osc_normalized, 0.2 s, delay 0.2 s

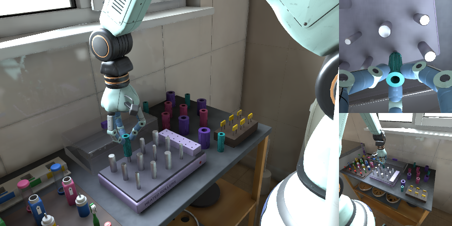R 445 117 887, -1 0 -100, 68 73 -1, 16, tips 0 -16 146, 14 8 146, -13 8 146. Base. Camera -95 445 1272, 66 -60 -46, -69 -72 -5

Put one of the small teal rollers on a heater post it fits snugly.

[0.001, 0.000, -0.027, 0.000, 0.000, 0.000, 0.68, 0.000, -0.033, 0.006, 0.033, 0.022, 0.007, -0.033, 0.022, 0.007, 0.000, 0.000, 0.000]
